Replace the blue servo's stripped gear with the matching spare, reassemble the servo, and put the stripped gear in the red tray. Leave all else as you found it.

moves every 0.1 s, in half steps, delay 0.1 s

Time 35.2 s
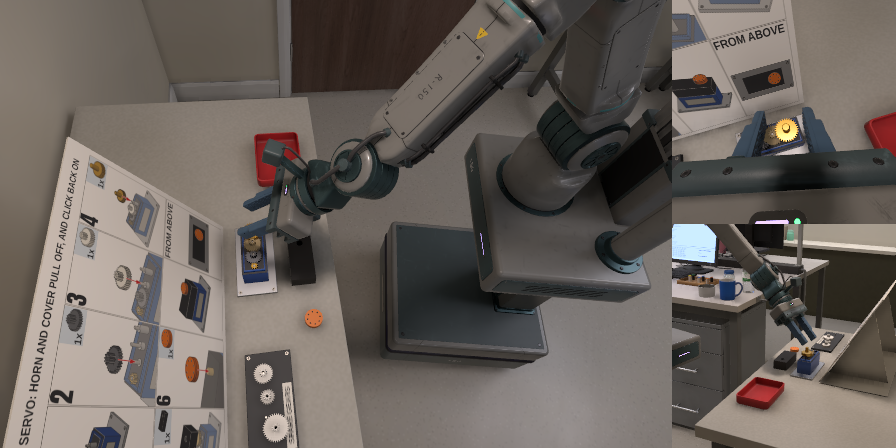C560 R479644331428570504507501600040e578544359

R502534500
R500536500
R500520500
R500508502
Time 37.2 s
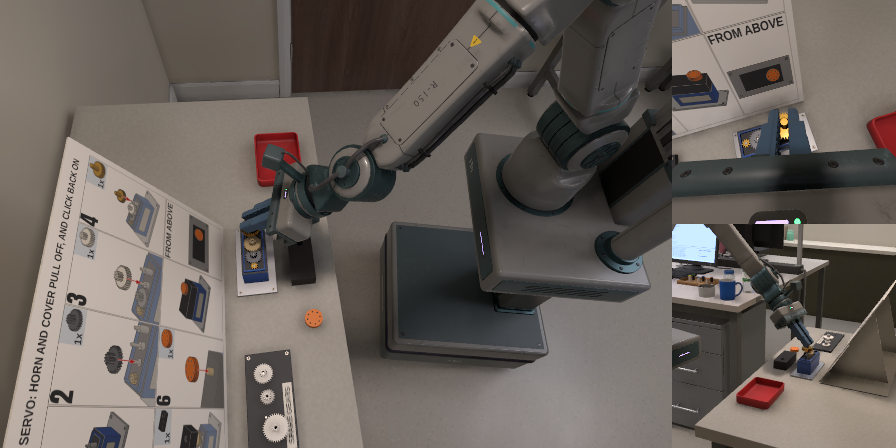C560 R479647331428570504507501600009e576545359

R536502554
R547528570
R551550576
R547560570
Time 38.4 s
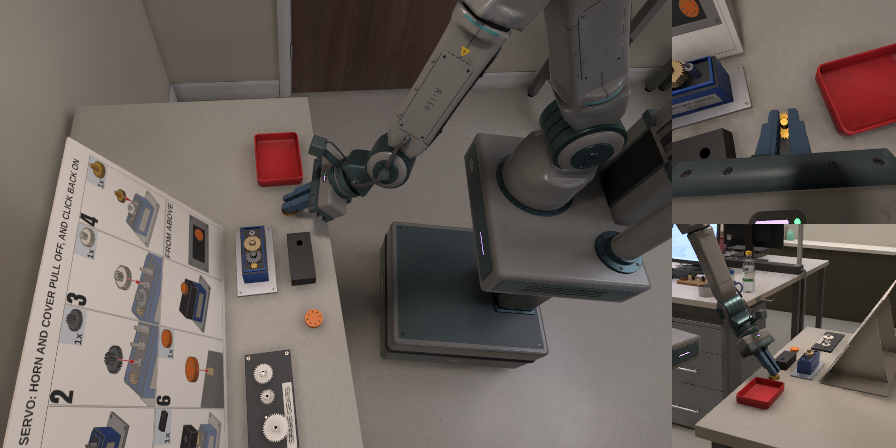C560 R493666353428569504506501600009e570547371

hold
hold
hold
R500484500
R498468498500502500496
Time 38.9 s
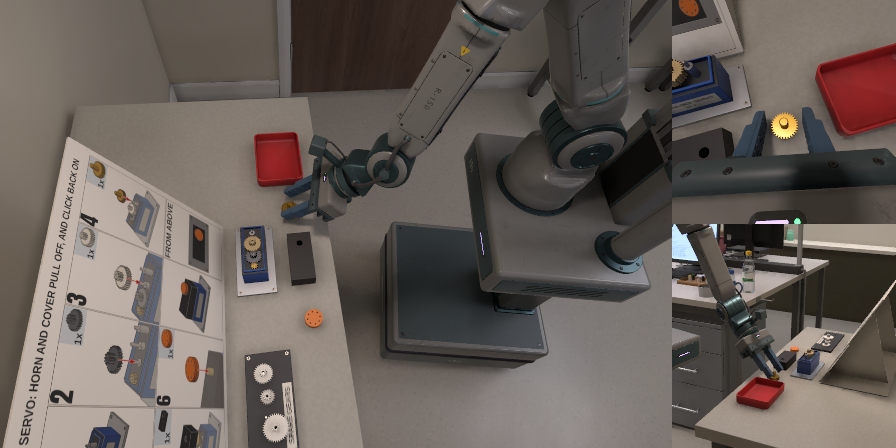C560 R493666353428569504506501600040e570547371

R491454486500508500500
R483454469500514500500
R472450451500522500500
R466448441500528500500
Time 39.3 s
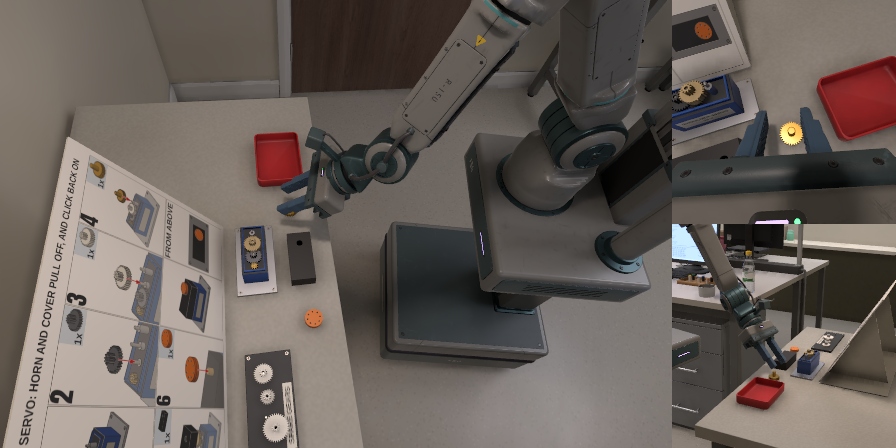C560 R492658350428570507511501599036e576544367

R463450430500530502500
R465460428500532500500
R467472433500532500500
R470488441500530500500
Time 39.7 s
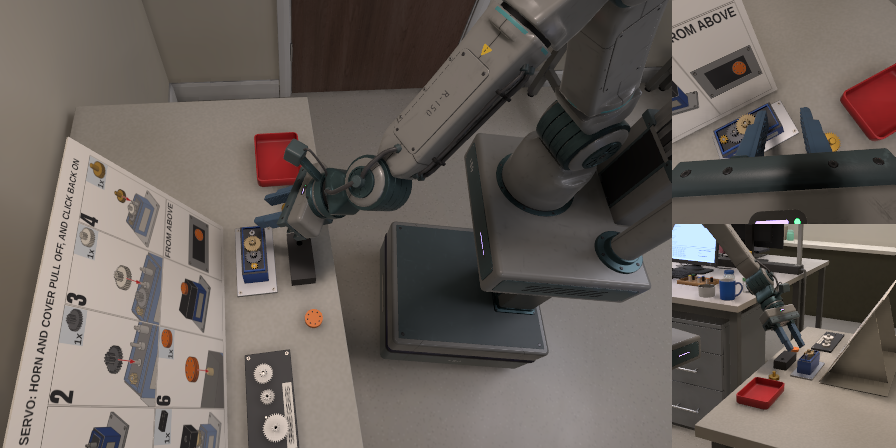C560 R484648336431569521531501595036e577545356

R480506459500524500500
R489516478500516500500
R496514492
hold
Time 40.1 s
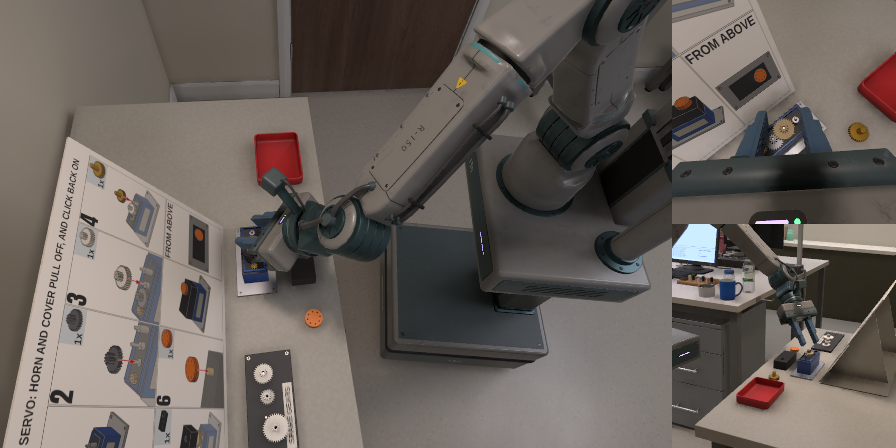C560 R480648327436570533547501588036e571551349

hold
hold
R500510500
R500520502
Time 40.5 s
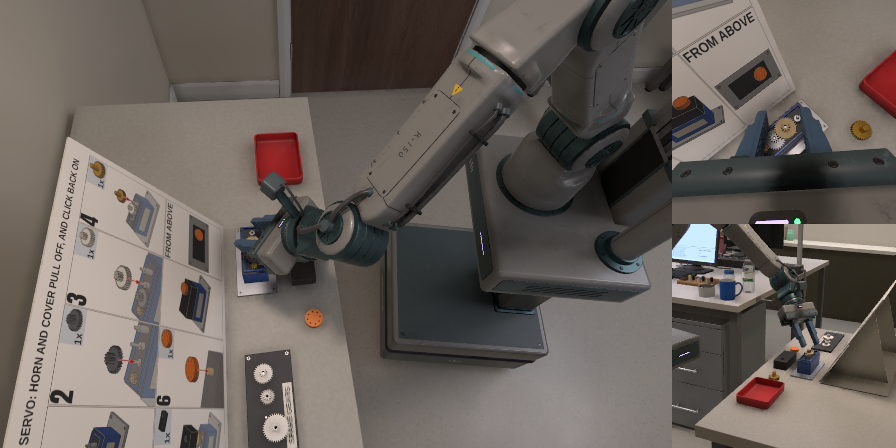C560 R480649327436570533547501588036e570552349

R500522502
R500516500
R502508500
hold
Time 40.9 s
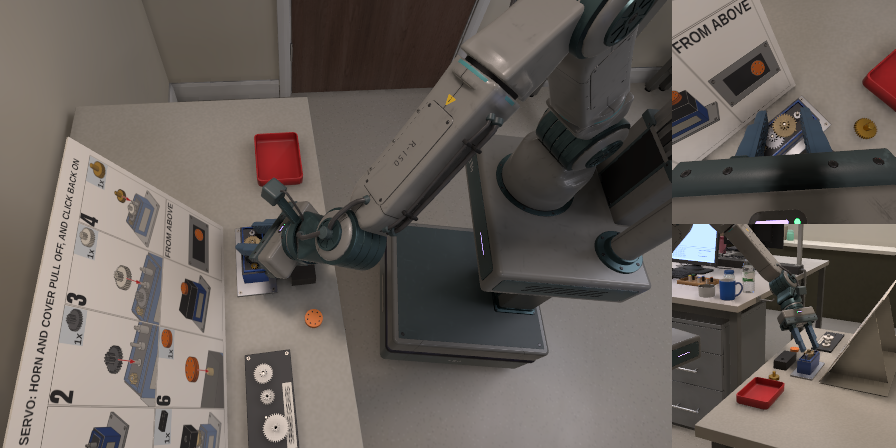C560 R480653327436570533547501588036e569553348

hold
R500500500500500500464
hold
hold
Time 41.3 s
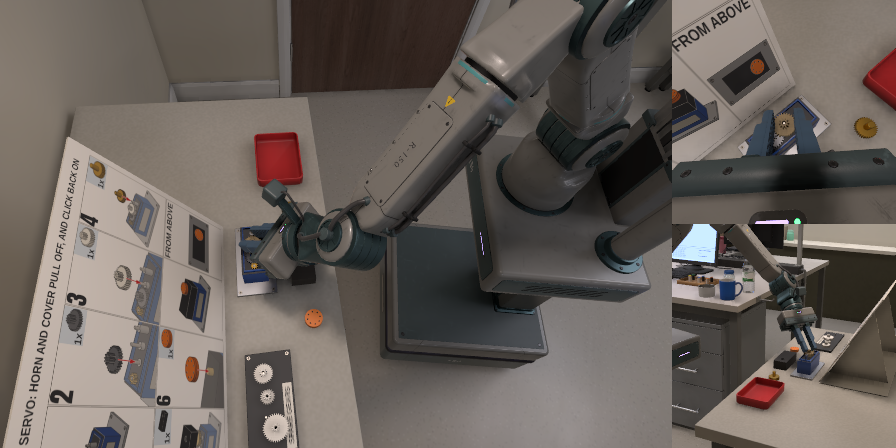C560 R480653327436570533547501588021e568553347

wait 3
R500492502
R500484500
R500474500
R500466504
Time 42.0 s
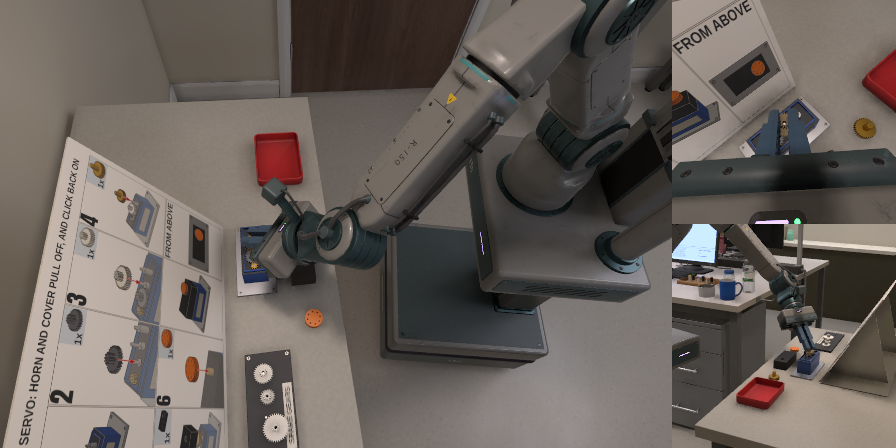C560 R480652327436570533547501588008e569553348

R503466524
R508470548
R511484573
R512494587
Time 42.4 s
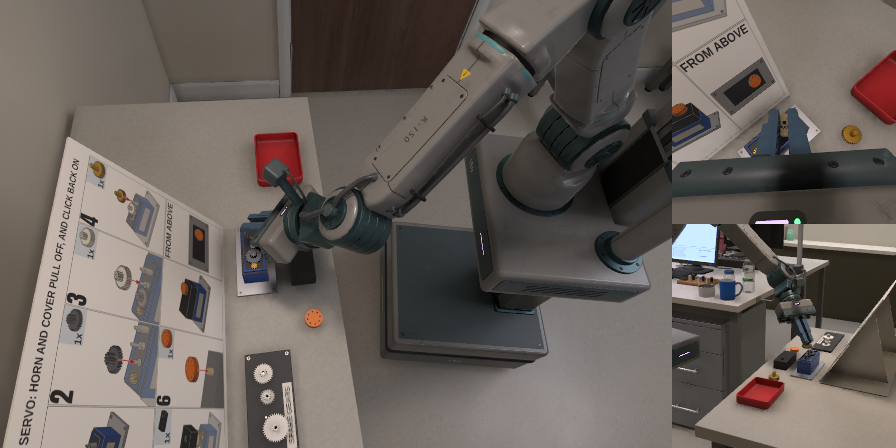C560 R481645332436569533547501588008e573549352

R514504597
R516508597
R516514597
R514520595
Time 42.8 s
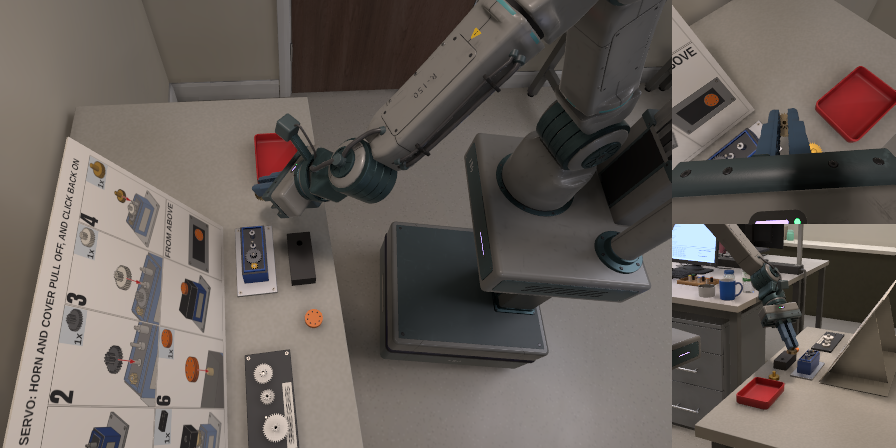C560 R483645350436569533547501588008e578544359

R514524595
R514528591
R515532583
R511536569
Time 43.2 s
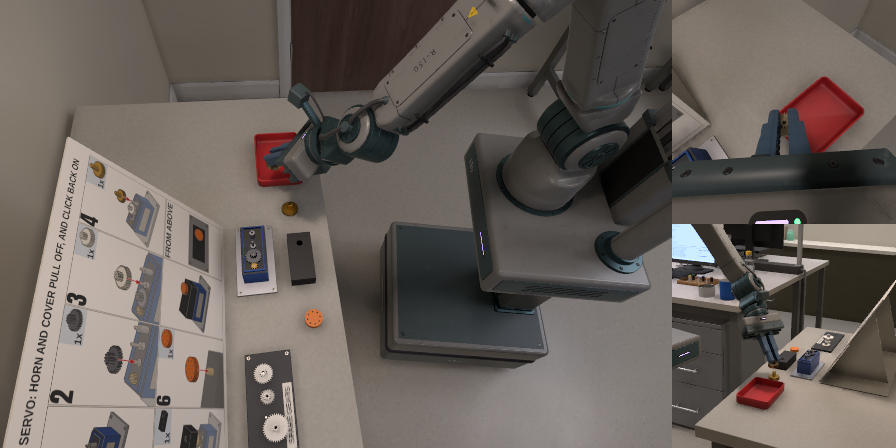C560 R486650370436569533547501588008e579543364

R508534546
R503530526
R502516510
hold
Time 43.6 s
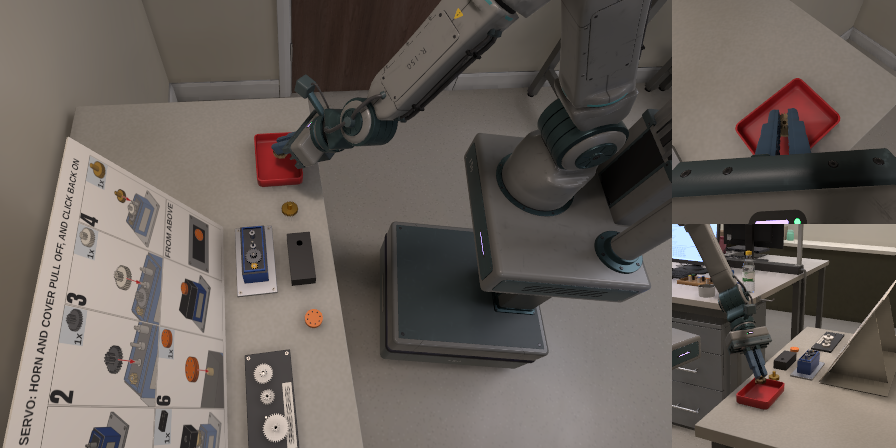C560 R488657380436569533547501588008e575544368

hold
R500500500
hold
R498508502
R492520504
